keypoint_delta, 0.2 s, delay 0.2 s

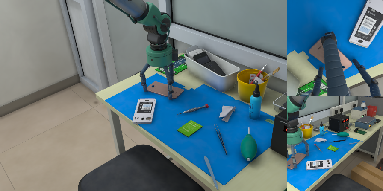R 2 702 1091, -1 100 0, -60 0 -80, 127. Camera 710, -6 55 83, 99 11 0

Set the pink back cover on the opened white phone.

R499500500487500481515501521
